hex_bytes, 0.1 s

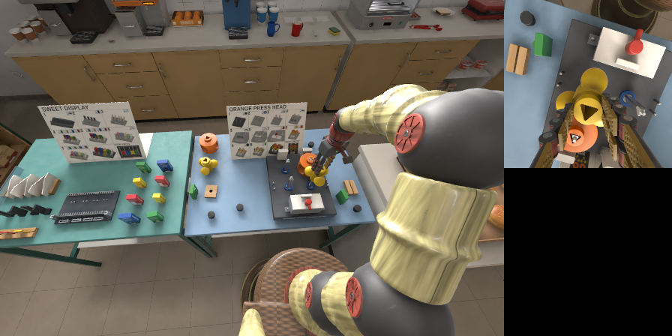R 302 709 451, 0 100 0, -92 0 -40, 40. Base. Camera 929, 0 85 53, 100 0 0

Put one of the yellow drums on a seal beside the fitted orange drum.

8017FD80E800800800C27800800800
